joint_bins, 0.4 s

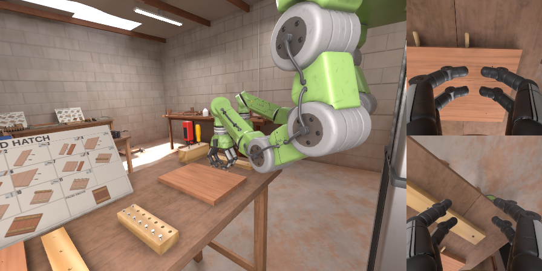R joints 8 -21 85 47 123 143 -104, 480 -255 78, 0 0 -100, -77 -64 1, 70, tips 18 -45 147, 18 41 147, -18 40 147, -18 -40 146. L joints -27 -14 60 71 112 158 138, 435 20 57, 1 -1 -100, -100 1 -1, 18, tips 19 17 131, 18 -17 131, -18 -16 131, -18 16 130. Torso joints 690. Base. Camera -12 627 364, 65 -73 -21, -75 -66 -6

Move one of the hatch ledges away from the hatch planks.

101 148 130 100 137 116 61 125 128 129 128 128 127 128 128 128 128 128 128 128 131 122 133 129 126 130 123 36 128 128 128 128 128 128 128 128 128 128 128 128 128 128 128 128
